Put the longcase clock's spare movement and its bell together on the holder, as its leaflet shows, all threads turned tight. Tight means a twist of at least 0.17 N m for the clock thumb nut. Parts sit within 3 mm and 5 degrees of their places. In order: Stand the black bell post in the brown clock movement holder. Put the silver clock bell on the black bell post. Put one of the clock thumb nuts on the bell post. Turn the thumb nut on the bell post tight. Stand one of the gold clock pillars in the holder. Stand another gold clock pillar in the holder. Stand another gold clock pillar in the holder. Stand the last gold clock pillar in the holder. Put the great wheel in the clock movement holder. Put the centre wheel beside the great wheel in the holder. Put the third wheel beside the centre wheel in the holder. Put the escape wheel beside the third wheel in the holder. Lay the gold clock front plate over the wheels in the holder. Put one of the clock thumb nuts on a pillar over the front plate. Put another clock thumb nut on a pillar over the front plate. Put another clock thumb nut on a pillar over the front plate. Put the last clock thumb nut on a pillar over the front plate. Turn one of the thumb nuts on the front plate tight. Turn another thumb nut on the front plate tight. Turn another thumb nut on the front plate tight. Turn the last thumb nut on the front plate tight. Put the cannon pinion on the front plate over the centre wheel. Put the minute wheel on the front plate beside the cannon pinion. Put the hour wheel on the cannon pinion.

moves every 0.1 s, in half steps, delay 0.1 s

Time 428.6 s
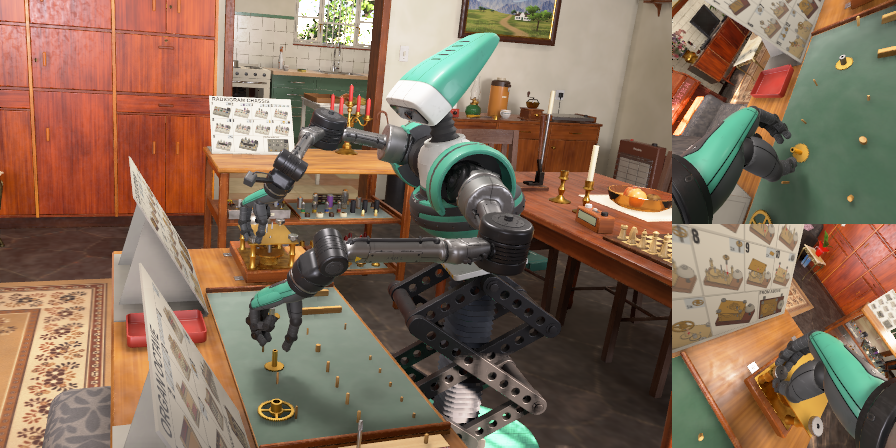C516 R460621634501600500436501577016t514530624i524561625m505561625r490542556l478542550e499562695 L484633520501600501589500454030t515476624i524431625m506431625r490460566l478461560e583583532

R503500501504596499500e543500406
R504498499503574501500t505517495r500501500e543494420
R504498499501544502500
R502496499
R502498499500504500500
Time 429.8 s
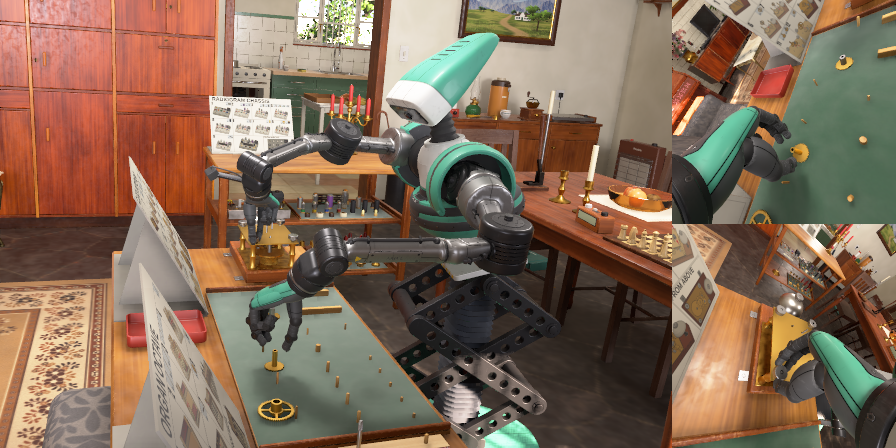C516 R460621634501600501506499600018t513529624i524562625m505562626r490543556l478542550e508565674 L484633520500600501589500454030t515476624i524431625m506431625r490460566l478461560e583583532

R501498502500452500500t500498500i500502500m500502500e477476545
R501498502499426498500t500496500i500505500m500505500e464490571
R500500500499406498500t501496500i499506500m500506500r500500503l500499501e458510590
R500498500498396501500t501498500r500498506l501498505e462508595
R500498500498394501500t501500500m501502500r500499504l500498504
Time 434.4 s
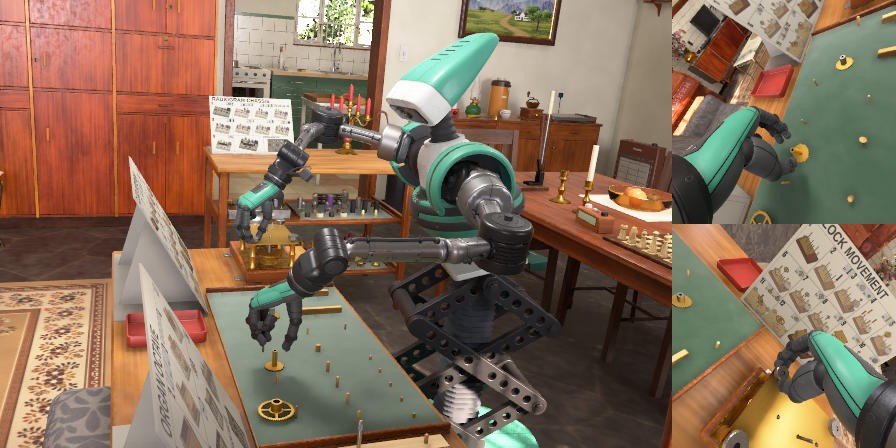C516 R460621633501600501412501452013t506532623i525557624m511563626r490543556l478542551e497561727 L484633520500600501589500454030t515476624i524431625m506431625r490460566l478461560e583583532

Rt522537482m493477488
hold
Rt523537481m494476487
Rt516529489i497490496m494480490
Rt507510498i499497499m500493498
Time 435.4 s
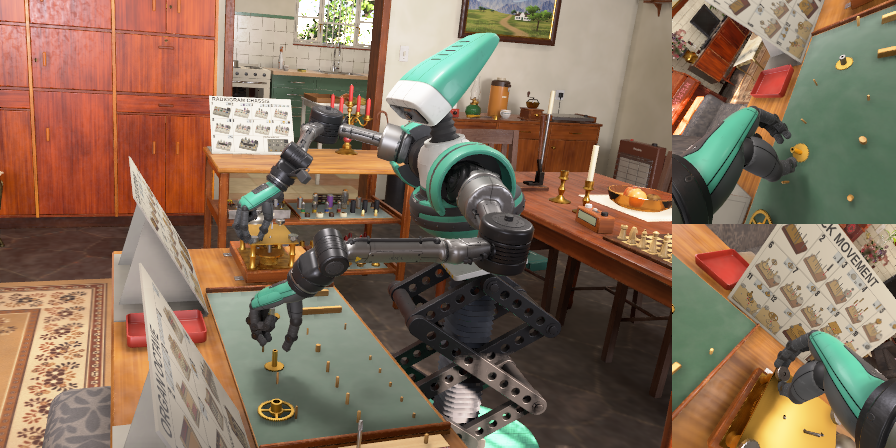C516 R460621632501600501409501458018t505529623i525558624m510566626r490543556l478542551e497561726 L484633520500600501589500454030t515476624i524431625m506431625r490460566l478461560e583583532

R501498502498434501500t507494501i500509501m498506500r500499502l500500503e506512536
R499498503498418501500t508496501i499507501m497503500r500498506l500499503
R499498503498410501500t506499501i499504501m497500500r500499504l501498506
R499498503497410499500t503501500i499502500m497499500r500497504
R499498503497424499500t501501500m498499500r500498503l500500503
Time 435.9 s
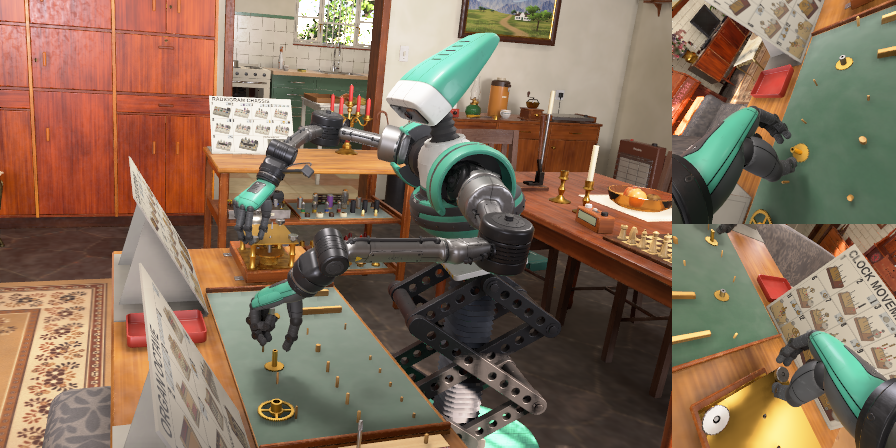C516 R461621633501600501447502415031t514523624i524568625m508570625r490541561l478540555e498566733 L484633520500600501589500454030t515476624i524431625m506431625r490460566l478461560e583583532

R499498503497440499500r500499503l500500502
R500500500500464500500
R500500500500486500500
Rr500501501
Rr500501501
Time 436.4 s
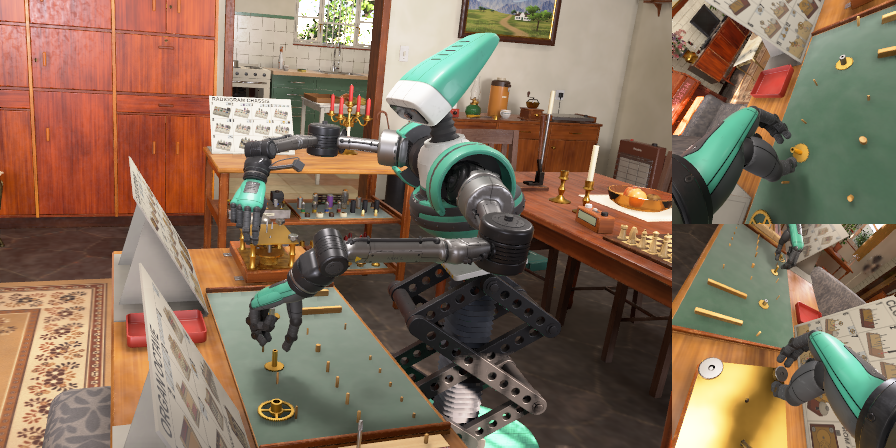C516 R460621633501600501489501401030t514524624i524569625m507569625r490539564l478539559e497573731 L484633520500600501589500454030t515476624i524431625m506431625r490460566l478461560e583583532

Rt501502500i500499500m500498500r500501502
R499500503t501505500i500496500m500495500r500500501
R499500504m500495500
Rt500504500i500496500m500495500
Rt500504500i500496500m500495500
Rt500499500m500499500
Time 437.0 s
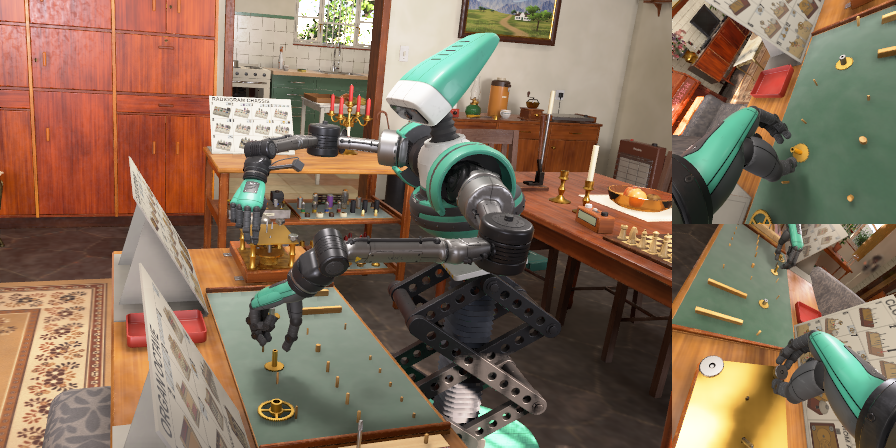C516 R460621634501600501489501401021t515528624i524565625m506564626r490540566l478539559e497573732 L484633520500600501589500454030t515476624i524431625m506431625r490460566l478461560e583583532

Ri500496500
Rt500506499i499499500m500496499
Rt501518495i498493498m499490496r500501498l501500498
R501500502500502500500t502527491i498489496m499486494r500500497
R500498500500514500500i498488496r500500497l501500497e502484506
R500498500500530500500t502526490i498487495m500486494r500500497
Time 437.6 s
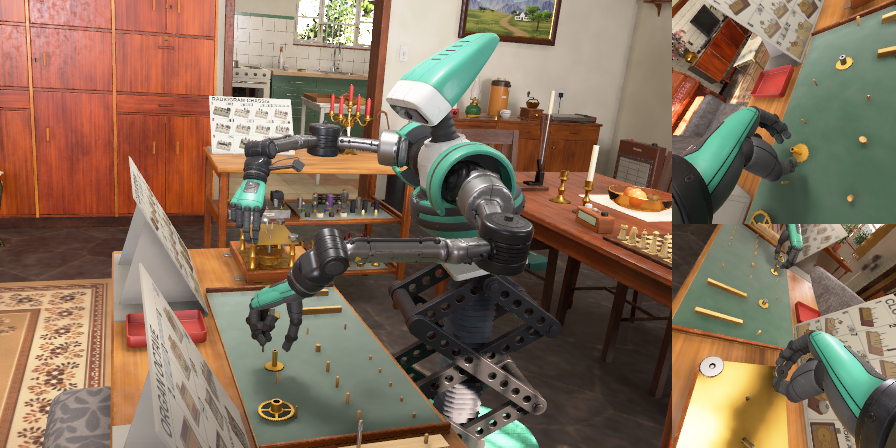C516 R460621633501600501485501401016t515531624i524562625m506562625r490540563l479539557e497572732 L484633520500600501589500454030t515476624i524431625m506431625r490460566l478461560e583583532

R502498499500540500500r500500497l500500498
R502498499500542500500t504526490i498489496m499486494r500500497l500500498
R502498499500542500500r500500497l500500498
R500498500501542502500t508527489i498489496m499484493r500500497l500501498
R500498500501542502500t510531487i498488495m499482491l500501498
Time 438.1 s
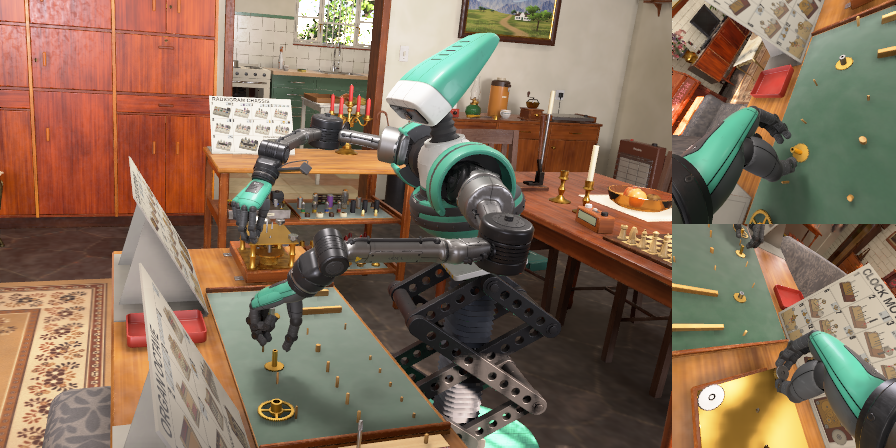C516 R461621633501600500451501413015t510531624i524560624m507563626r491540559l479540553e498566734 L484633520500600501589500454030t515476624i524431625m506431625r490460566l478461560e583583532

R500498500500542500500t512534485i498486495m498480490r499501498l500501498e501474489
R499498498500542500500t513536483i497486494m498478489
R499498498502542499500t515535484i497487495l500501499
R501498497502544499500t516535484i496486494m499480490r500502499
R509498495500542500500
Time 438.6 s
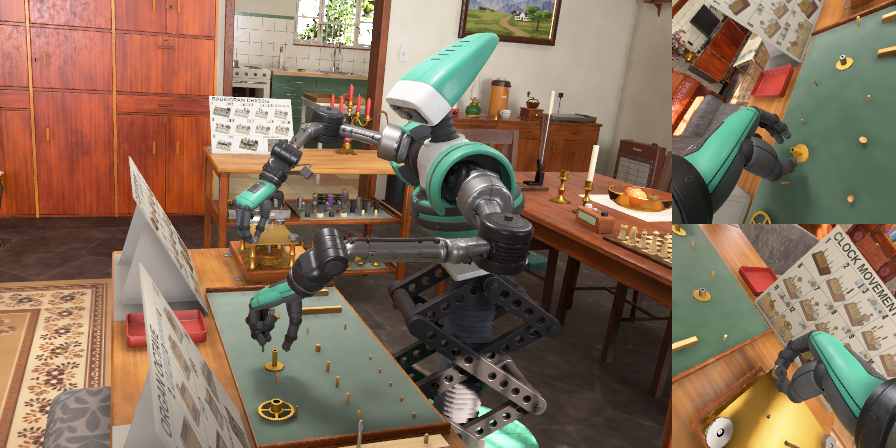C516 R460621633501600501422501437014t508532623i524560625m509561625r490541557l478541551e498561731 L484633520501600501589500454030t515476624i524431625m506431625r490460566l478461560e583583532

R506498494500542500500t517536483i497484494
R506498494500540500500
R506498492500528500500t519535483i496483493m501485492e498486475
Re499490484
hold
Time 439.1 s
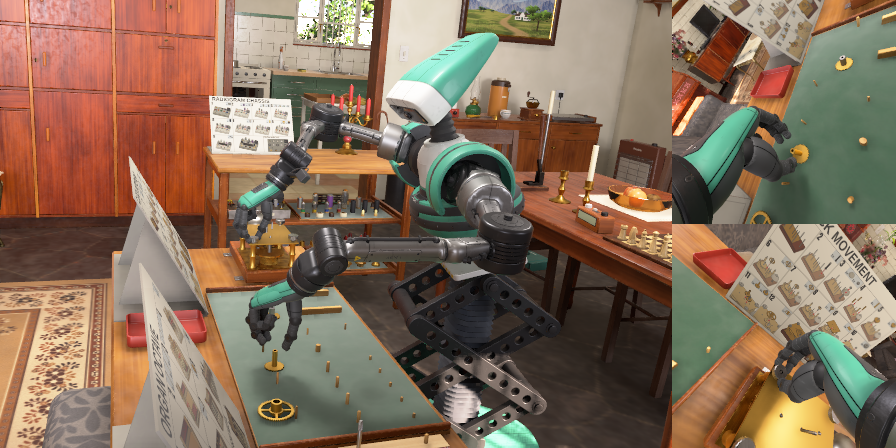C516 R460621634500600501408500460012t507533623i524561625m505558624r490542556l478542551e498559726 L484633521501600501589500454030t515476624i524431625m506431625r490460566l478461560e583583532

Rt520535483i496481492
Rt515529488i498484494m500489495
R509498489499498498500t507512497i499494498m500496498
Rt499500500i500501500m500501500
Rt500499500i500501500
R508498491499496498500t501499500i500502500m500501500
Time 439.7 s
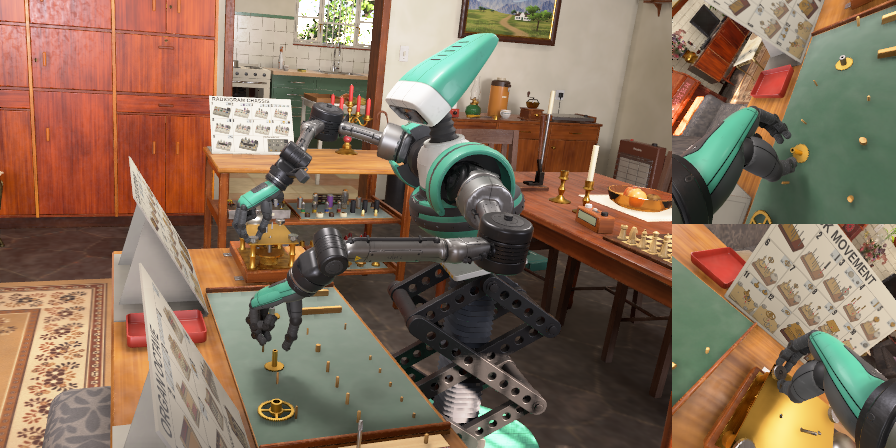C516 R460621633501600501408501460016t506530623i523563625m506560624r490542556l478542551e498559726 L484633520501600501589500454030t515476624i524431625m506431625r490460566l478461560e583583532

R508498493499480498500t502499500i500502500m500501500 L502500499
R506498494499460498500t503496500i500505500m500504500r500500501l500500501
R504500499499434498500t507494500i500506500m500507499r500499502
R503500501500416500500t509495500i500503500m501507499r500498506l501498505e505522534
R499500504500410500500t506498501i500501500r500499504l500499503
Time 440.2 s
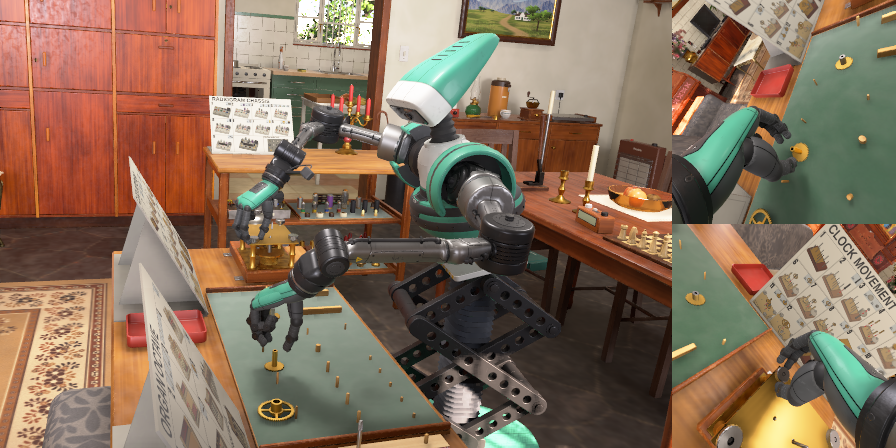C516 R461621632502600501427502431028t511524624i523569625m506567624r490542558l478541552e498562730 L484633520500600501589500454030t515476624i524431625m506431625r490460566l478461560e583583532

R497498503498410501500m500501501l501498504
R497500503497422499500r500500502l501498503
R499498503497438499500t500501500m500499501l501499503
R501498502497462499500r500500502
Rr500500502
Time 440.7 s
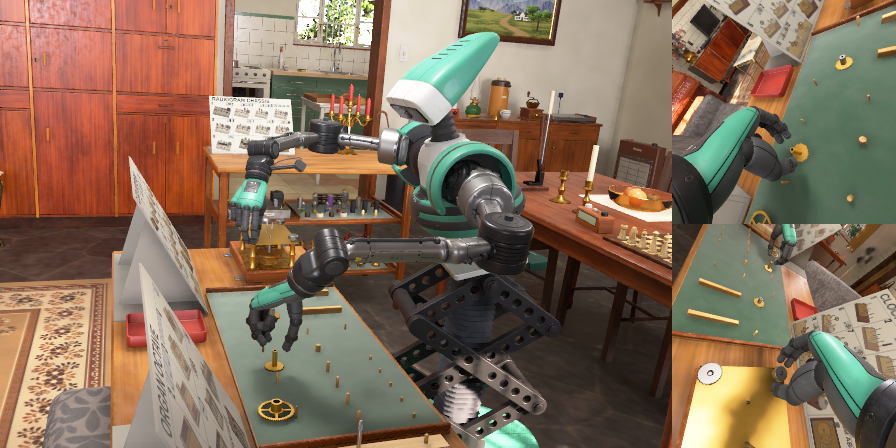C516 R460621633501600501486501401030t515524624i523569625m506569625r490541563l479538558e497571732 L484633520501600501589500454030t515476624i524431625m506431625r490460566l478461560e583583532

Rr500500502l500500501
R502500499r500500502
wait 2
R500500500t500504500i500496500m500495500
R499502503t500505500
Ri500496500m500494500
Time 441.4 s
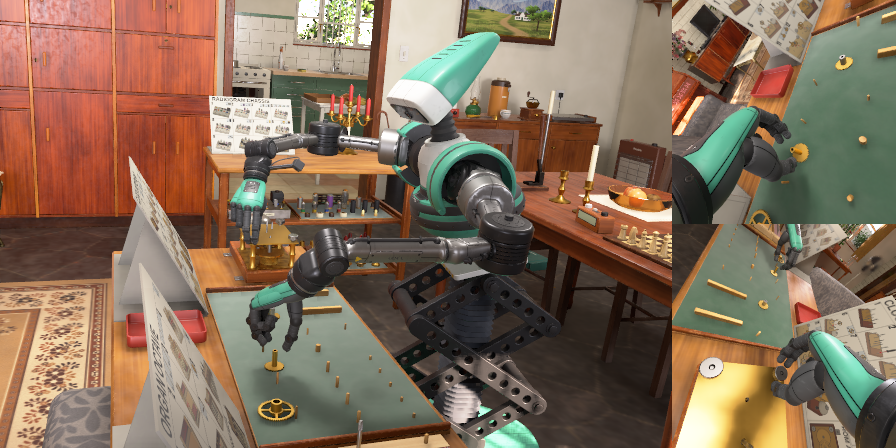C516 R460621633501600500489500401028t515525624i523568625m506568626r490541566l479539559e497572732 L484633520500600501589500454030t515476624i524431625m506431625r490460566l478461560e583583532

Rt500501500i500496500m500494500
Rt500499500i500496500m500494500
Ri500495500m500500499
R501500502502500499500t500508498i500498499m500496498
Rt502521494i499494497m499491495r500500498l500501498
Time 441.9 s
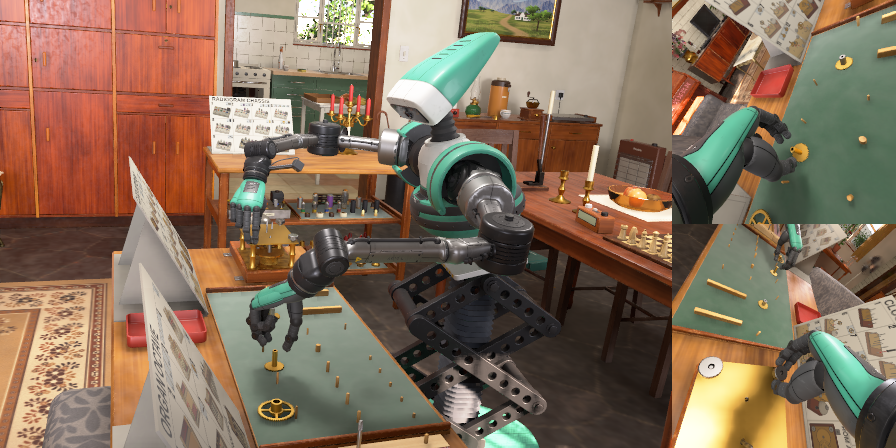C516 R460621633501600500489500401021t515526625i524562626m506562626r490541566l479539559e497572732 L484633520500600501589500454030t515476624i524431625m506431625r490460566l478461560e583583532

R501498502500502500500t503527491i498489496m499486494r500500497l501500497
R502498499500516500500i498488496l501500497
R502498499500532500500m500486494r500500497l501501497e504476511
R504498499500540500500i498488496r500500497l501500497
R504498499500542500500t503525491r500500497l500500498
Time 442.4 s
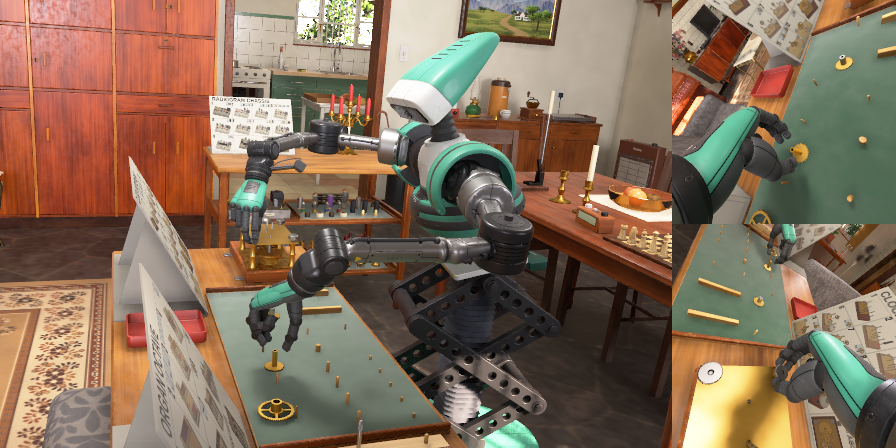C516 R460621633502600501474501403016t514530624i524562625m506562625r490541562l479540555e498568733 L484633520501600501589500454030t515476624i524431625m506431625r490460566l478461560e583583532

R504498499500542500500t505528489i498487496m499484493r500500497l500500498
R504498499501540502500t507532486i497487495m499482492l500501498
R504498499501540502500t510535484i497486494m499480490r500501497
R503498497500542500500i497486494l500501499e501474489
R503498497500544500500t513534484l500501499
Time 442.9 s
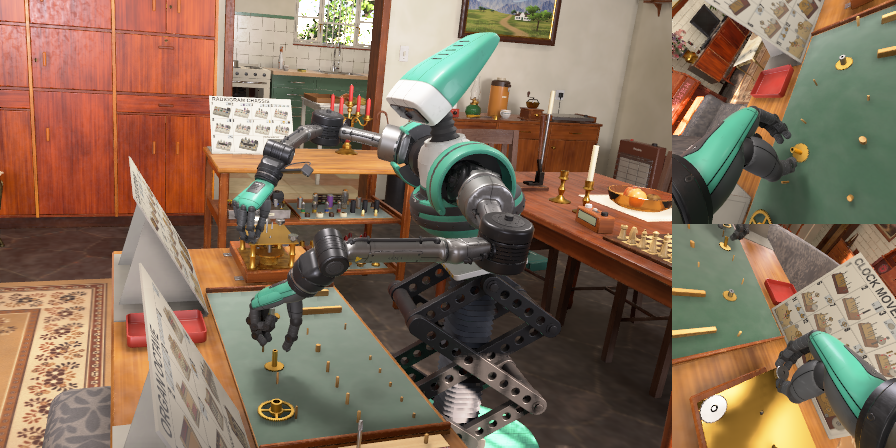C516 R461621633501600501441501419015t508531623i523559624m507563626r491541558l479540552e498563733 L484633520501600501589500454030t515476624i524431625m506431625r490460566l478461560e583583532

R503498497502542499500r499501499
R501498497502542499500t517535484m497478489l500501499
R501498497500542500500
R501498497500544500500t521535484r500501499e497486472
R501498497502542499500t523535483m498477488
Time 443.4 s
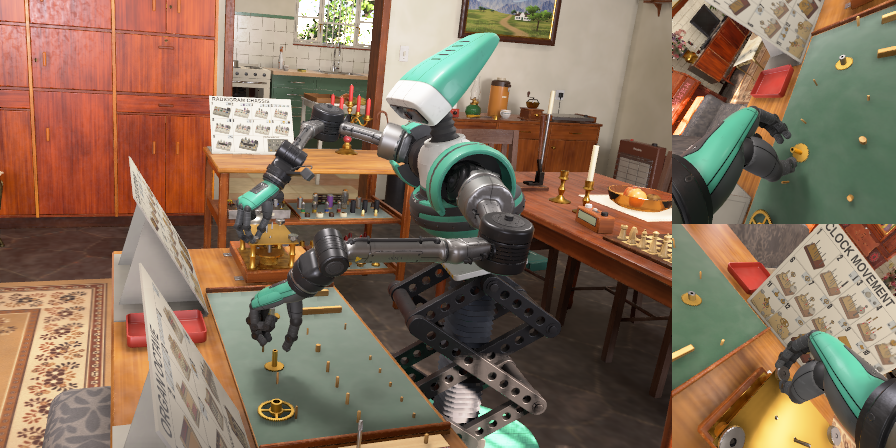C516 R461621632501600500418501442013t503532622i523557623m507563626r490542556l478542551e498560729 L484633520501600501589500454030t515476624i524431625m506431625r490460566l478461560e583583532

R501498497502528499500t525535483
R504498494
Rt525535483i497486494m494478488
hold
Rt516527490i498489496m496482491
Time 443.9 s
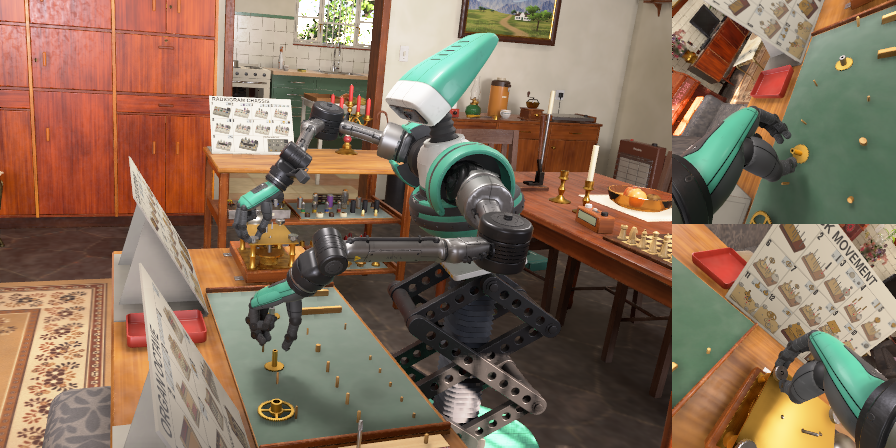C516 R460621633501600501408501460012t505533622i524559624m509561625r490543556l478542551e498558726 L484633521501600501589500454030t515476624i524431625m506431625r490460566l478461560e583583532

Rt506510498i499496499m503496498
Rt498500500i499500500m507504502
Rt499499500i499501500m506504501
Rt501499500i500502500m503502500
Rt503498500i500502500m501502500
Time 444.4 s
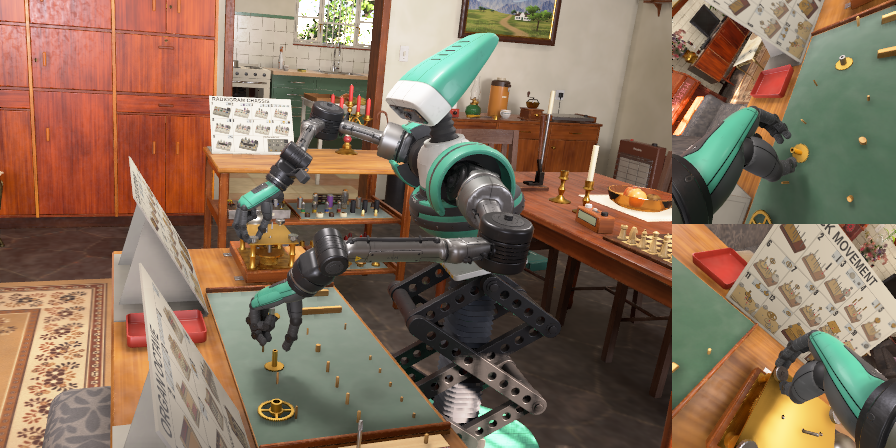C516 R460621633501600501408501460017t502530623i524560624m510564626r490543556l478542551e498558725 L484633520501600501589500454030t515476624i524431625m506431625r490460566l478461560e583583532

Rt505495500i500506500m500505499r500499501l500499501
Rt508492501i500509501m499507499r500497503
Rt509494501i500507501m498506499r500498506l500499504
Rt506498501m498502500l500499503
R503496501t504500500m497499500r500500503l501499506
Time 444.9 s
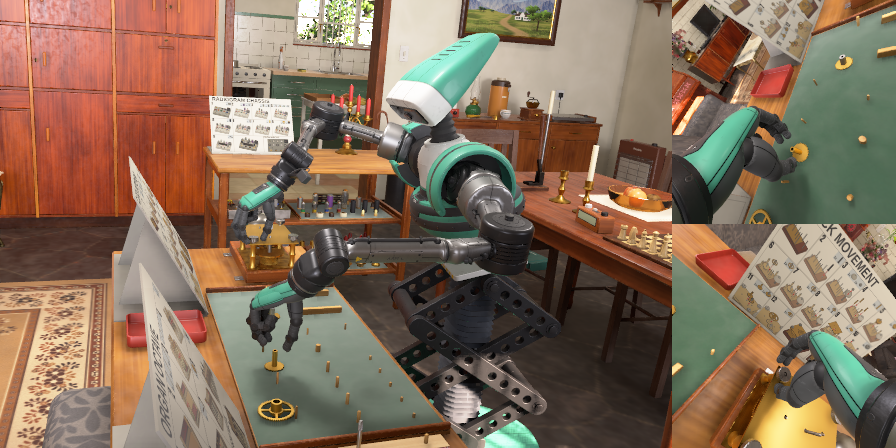C516 R461621632501600501408501460033t511522624i524569625m510572625r490540559l478541552e498558725 L484633520500600501589500454030t515476624i524431625m506431625r490460566l478461560e583583532

R505478503500496500500t502501500i500501500r500500502
R508460504500490500500r500500502l501499504
R515460506500478500500r500500502l500500502e509484527
R524472509500468500500r500500502l500500501e511486532
R527482512500464500500r500500502
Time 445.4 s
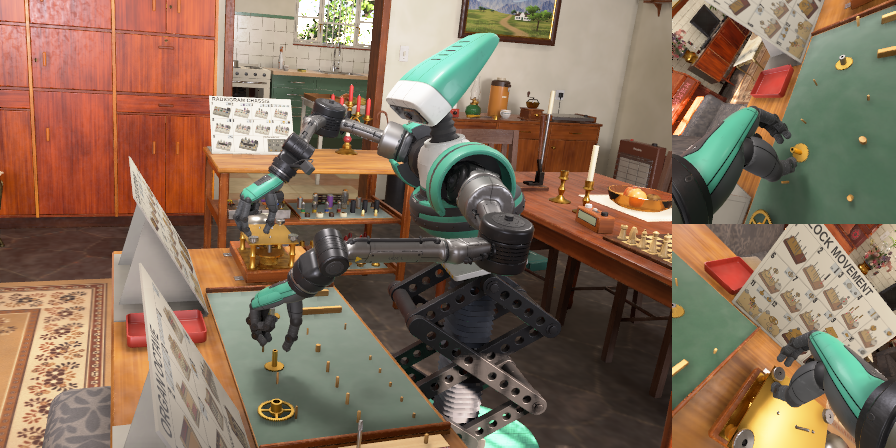C516 R462615633501600501412501453033t515523624i524571625m507571625r490540564l479539559e499556728 L484633520500600501589500454030t515476624i524431625m506431625r490460566l478461560e583583532

R527484512500462500500
R527492512499462498500
R527492510499462498500
R528492510499462498500
R527492512500462500500
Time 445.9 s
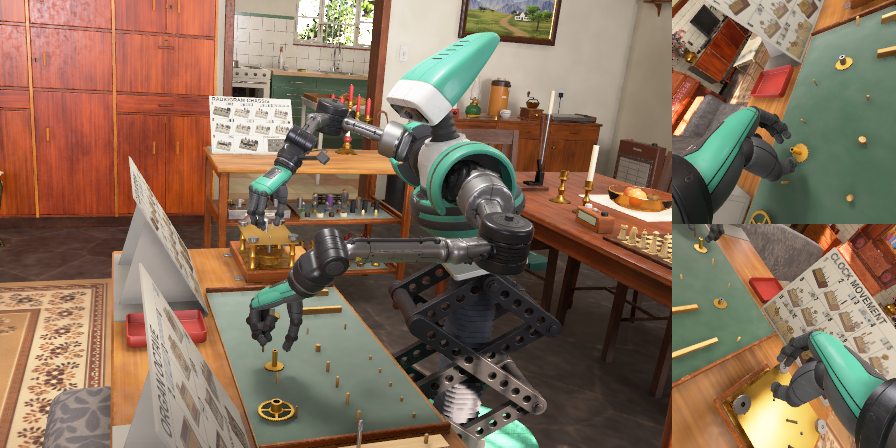C516 R469612635501600501433501426033t515523624i524571625m507571625r490540566l479539559e501557737 L484633520500600501589500454030t515476624i524431625m506431625r490460566l478461560e583583532

R527492512500464500500
R527494510499464498500
R528496510499462498500e506508517
R527498510500462500500
R527498512500462500500
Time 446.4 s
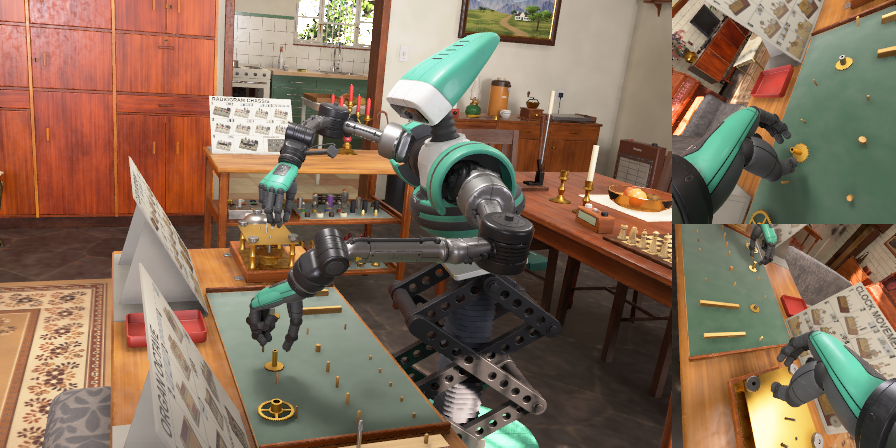C516 R477610638501600501464501407033t515523624i524571625m507571625r490540566l479539559e503560744 L484633520500600501589500454030t515476624i524431625m506431625r490460566l478461560e583583532

R527500512499464498500
R524504509499468498500
R521508508500472500500
R512514504500482500500
R505520503
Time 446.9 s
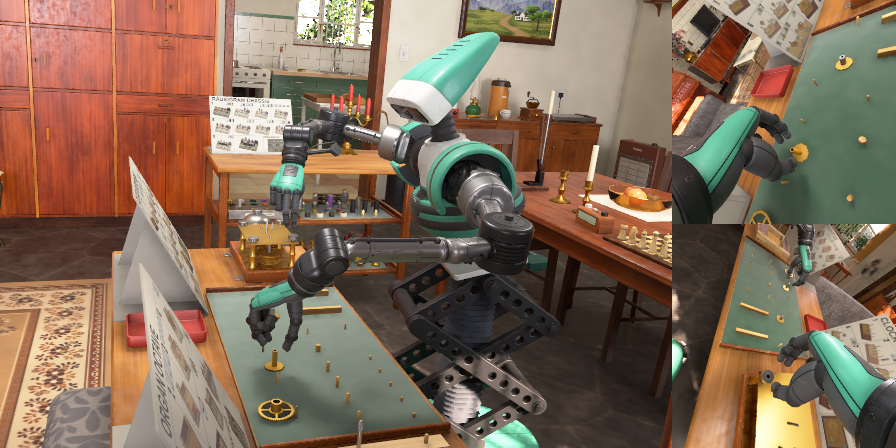C516 R483611641501600501491501400033t515523624i524571625m507571625r490540566l479539559e503564746 L484633520500600501589500454030t515476624i524431625m506431625r490460566l478461560e583583532

R503516501500498500500
hold
hold
R500500500
hold
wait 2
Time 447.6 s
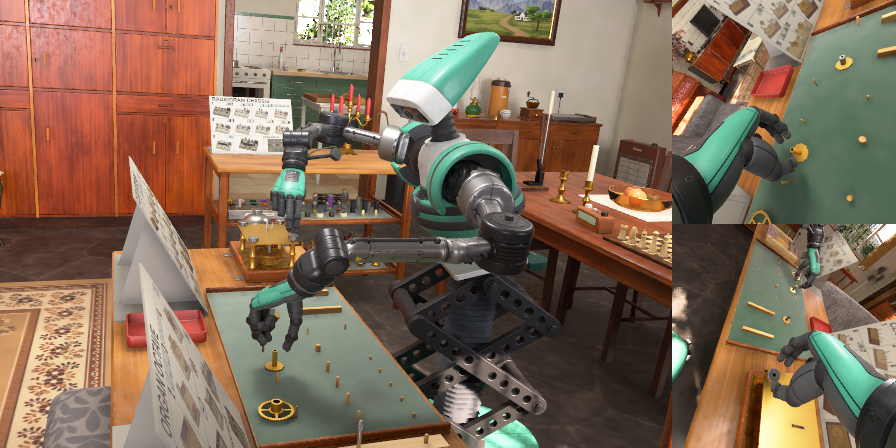C516 R484614641501600501494501400033t515523624i524571625m507571625r490540566l479539559e503566746 L484633520500600501589500454030t515476624i524431625m506431625r490460566l478461560e583583532

R500508500
R501518502
R501522502499500498500
R501520502e500500500
R500516500e499498498
R502512499e499500498
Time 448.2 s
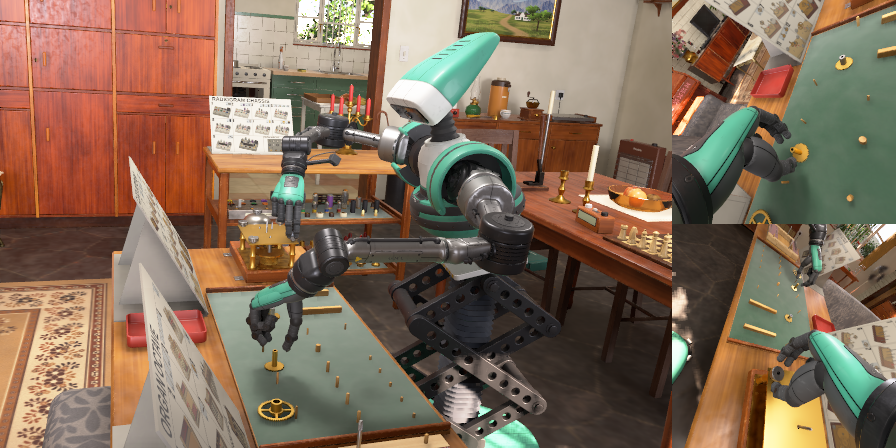C516 R484619641501600501494501400033t515523624i524571625m507571625r490540566l479539559e503567746 L484633520501600501589500454030t515476624i524431625m506431625r490460566l478461560e583583532

R500508500e500504500
Re500502500
R500498500
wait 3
Ri500499500m499500500
Rt501507499i499496499m499497499r500500499l500500499
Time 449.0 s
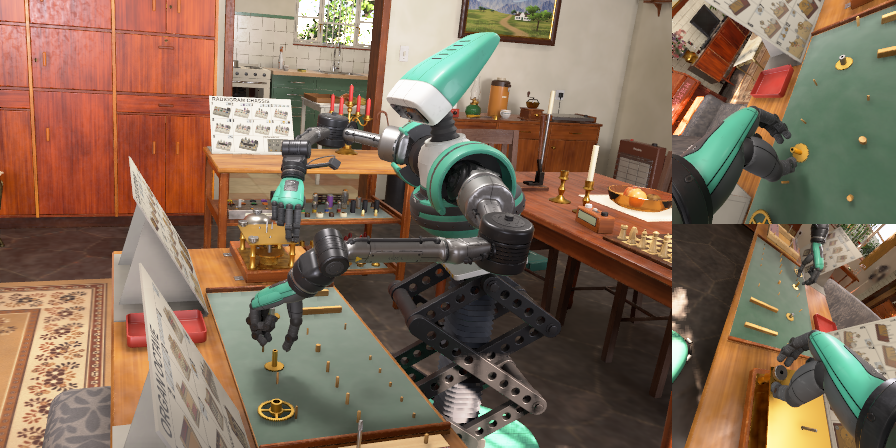C516 R484620641501600500494501400033t515523624i524571625m507571625r490540566l479539559e503568746 L484633520500600501589500454030t515476624i524431625m506431625r490460566l478461560e583583532

R500500500500498500500t501501500i500499500m499500500r500500501l501500500
R500500500500496500500t501507499i500496499m500496499r500500499l500500499
R500498500500484500500t500498501i500501501m500500501r500500501l500500501
R502498499500470500500t500503500i500499500m500499500r500500499l500500499
R502500499500460500500t499496501i500502501m500501501r500500501l500500501
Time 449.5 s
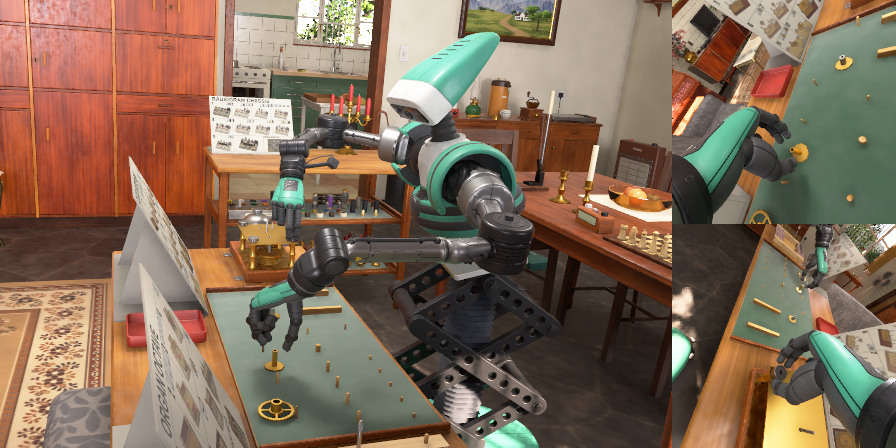C516 R484620641501600501502501400026t515527624i524568625m506568625r490540566l479539559e502568746 L484633520500600501589500454030t515476624i524431625m506431625r490460566l478461560e583583532

R500500500500462500500t500497500i500501500
R500500500500476500500
R501498502500490500500t500499500
hold
hold
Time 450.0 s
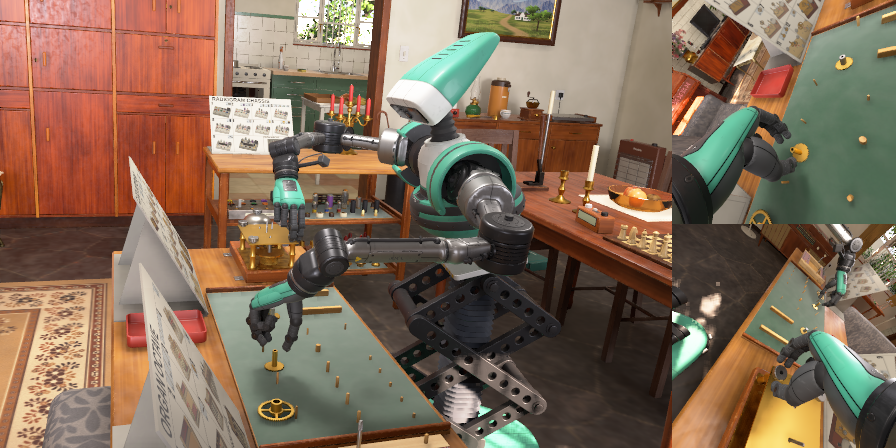C516 R484620641501600501524500403030t515524624i524569625m506569625r490540566l478539560e501572742 L484633520500600501589500454030t515476624i524431625m506431625r490460566l478461560e583583532

Rt500502500i500497500m500497500
R500500500500502500500t500504500i500495500m500495500
Rt500504500i500495500m500495500
Rt500504500i500495500m500495500
Rt500503500i500495500m500495500
R500500500500506500500t500501500i500495500m500499500
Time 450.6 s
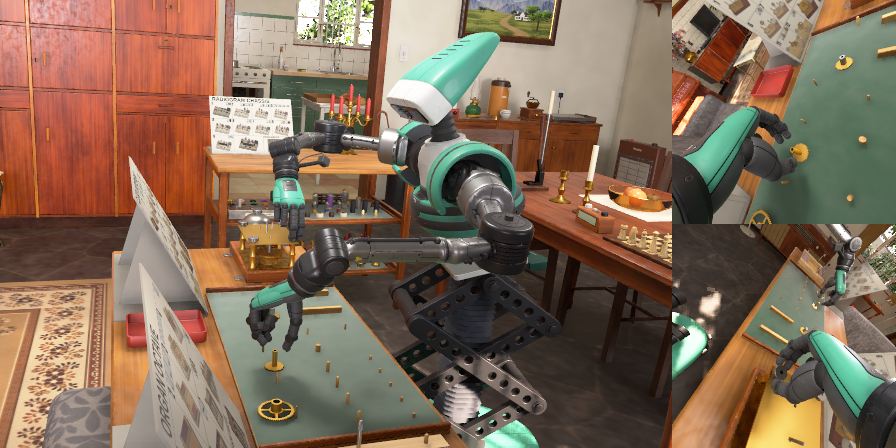C516 R484620641501600501524500403021t515528624i524564626m506564626r490540566l478539560e501572743 L484633520500600501589500454030t515476624i524431625m506431625r490460566l478461560e583583532

R500500500500524500500t500505499i500497499m500497498r500500499l500500499
R501500502500546500500t501512497i499496498m500495497r500500497l501500497e511472520
R501502502500568500500i499496498
R500500500500582500500m500495498r500500497l501501497
R500500500502588499500i499494498m500494498r500500497
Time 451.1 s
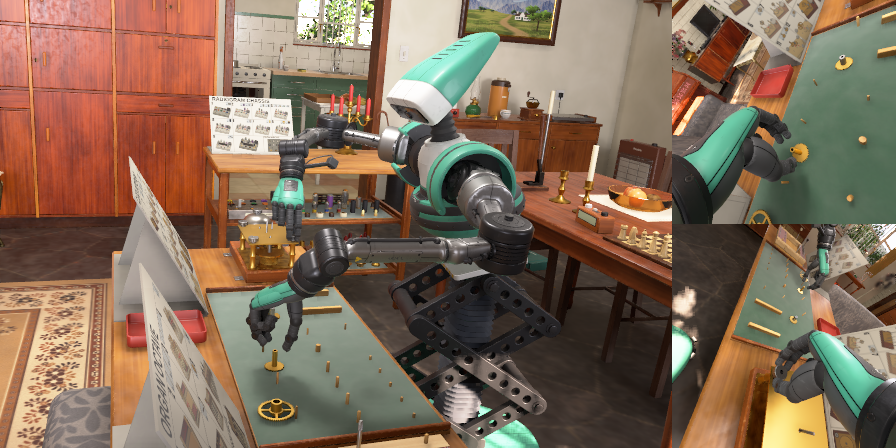C516 R484620641501600501494501400017t515530624i524562625m506562625r490540564l479539557e503567746 L484633520500600501589500454030t515476624i524431625m506431625r490460566l478461560e583583532

R502500499502590499500t502512497m500493498r500500497l500500498e497478490
R502500499501592502500t502514495i498492497m500492497r500500497l500500498
R500500500501600502500r500500497l500500498
R500500500502606499500t503514496l500501498e478472427
R500500500502610499500r500501498l500501498
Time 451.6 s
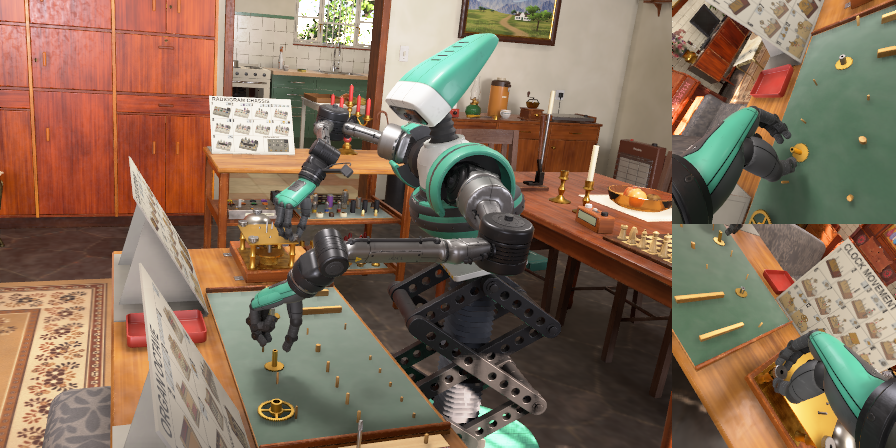C516 R484620641501600501423501436017t515530624i524562625m506562625r490540559l479540554e502561742 L484633520501600501589500454030t515476624i524431625m506431625r490460566l478461560e583583532

R500500500503610501500
R502500499503610501500e482494394
R502500499502610499500t502515495i499493498r499501499l500501499e490496394
R502500499502610499500e504474396
R503500501504610499500e518452400
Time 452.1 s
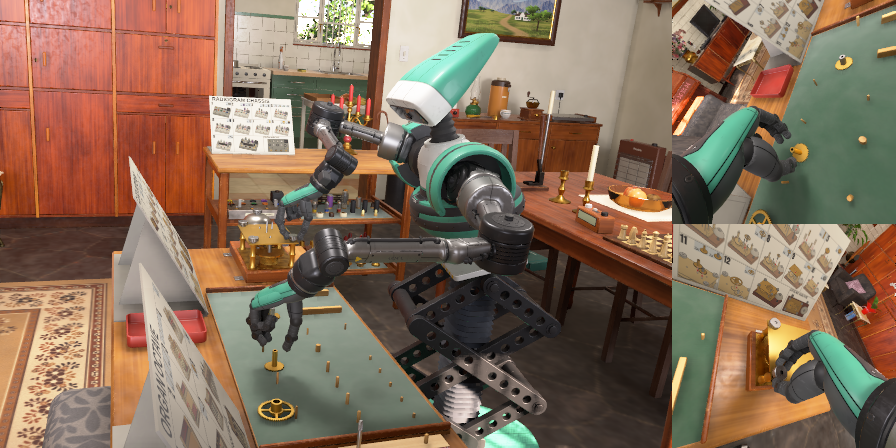C516 R483620641501600500404501528017t515530624i524561625m506562625r490541557l478541552e497558717 L484633520501600501589500454030t515476624i524431625m506431625r490460566l478461560e583583532

R503500501504610499500r500501499e527444403
R502498499502610499500e526464418
R502498499500608500500e503526444
R502500499502600499500e503524459
R503502501501578497500e533458447 Le500504500
